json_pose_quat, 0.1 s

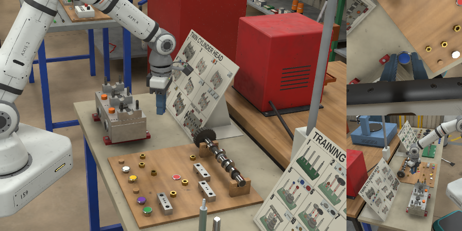R 360 402 146, 1 0 -100, 24 -97 0, 25. Base. Camera 1042 -884 871, -40 80 -46, 89 46 2
{"arm": {"position": [0.360, 0.402, 0.146], "rotation": [0.000, -0.992, -0.123, -0.004], "gripper": 0.025}, "base": [0.000, 0.000, 0.000]}

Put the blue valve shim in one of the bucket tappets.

{"arm": {"position": [0.311, 0.426, 0.163], "rotation": [0.003, -1.000, -0.019, 0.002], "gripper": 0.000}}
